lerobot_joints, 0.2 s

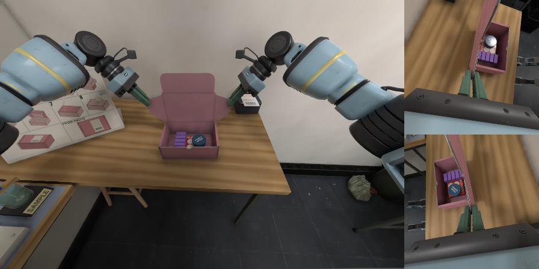R joints 121 24 -74 56 110 -84 -57, 665 -115 176, -1 57 -82, 100 0 -1, 6. L joints 124 31 -80 52 117 -87 -67, 668 202 175, -2 -57 -82, -100 0 2, 7. Torso joints 333. Base. Head -1 46. Camera 219 -1 455, 70 -1 -72, -1 -100 0
{"right_j1.pos": 120.8, "right_j2.pos": 24.2, "right_j3.pos": -73.8, "right_j4.pos": 56.0, "right_j5.pos": 110.1, "right_j6.pos": -83.9, "right_j7.pos": -57.2, "right_grip.pos": 5, "left_j1.pos": 123.7, "left_j2.pos": 31.2, "left_j3.pos": -80.0, "left_j4.pos": 52.0, "left_j5.pos": 117.2, "left_j6.pos": -87.3, "left_j7.pos": -67.4, "left_grip.pos": 6, "t1.pos": 333.4, "forward.pos": 0.0, "left.pos": 0.0, "turn_left.pos": 0.0, "pan.pos": -0.7, "tilt.pos": 45.8}

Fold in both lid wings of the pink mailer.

{"right_j1.pos": 120.6, "right_j2.pos": 24.1, "right_j3.pos": -75.2, "right_j4.pos": 56.1, "right_j5.pos": 110.8, "right_j6.pos": -82.7, "right_j7.pos": -57.4, "right_grip.pos": 0, "left_j1.pos": 122.9, "left_j2.pos": 31.0, "left_j3.pos": -80.1, "left_j4.pos": 52.1, "left_j5.pos": 117.1, "left_j6.pos": -86.6, "left_j7.pos": -67.4, "left_grip.pos": 0, "t1.pos": 336.2, "forward.pos": -0.1, "left.pos": 0.0, "turn_left.pos": 0.0, "pan.pos": -0.8, "tilt.pos": 45.7}
